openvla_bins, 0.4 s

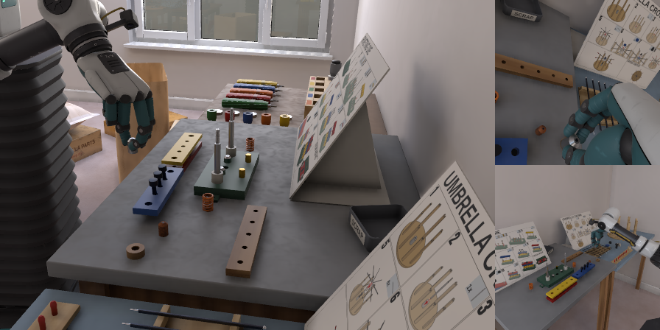R -184 -41 770, -3 92 40, 81 26 -53, 8, tips 16 36 124, 24 58 125, 7 59 125, -10 42 56, -22 42 51. Base. Camera 1232, 3 -92 -40

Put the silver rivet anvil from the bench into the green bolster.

170 93 181 130 92 113 0 128 128 128 128 128 128 128 128 128 128 128 128 128 128 128 128 128 128
